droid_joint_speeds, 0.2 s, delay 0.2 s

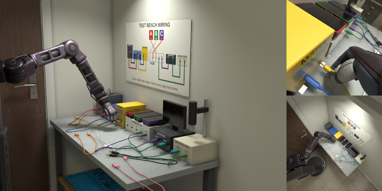R joints 124 50 137 87 -51 22 -27, 209 -648 42, 24 -23 -94, -91 -38 -14, 0, tips 14 30 104, 13 48 106, 5 37 52, -9 36 47, -18 35 43. Torso joints 642. Base. Camera -1514 -351 523, 95 -25 -19, -26 -97 0

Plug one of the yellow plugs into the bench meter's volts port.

[0.01, 0.02, 0.02, -0.04, 0.01, 0.04, -0.03, 1.00, 0.000, 0.000, 0.000, 0.000, 0.000, 0.000, 0.000, 0.000, 0.000, 0.000, 0.000, 0.000, 0.000, 0.000, 0.000, 0.000, 0.000, 0.000, 0.00]
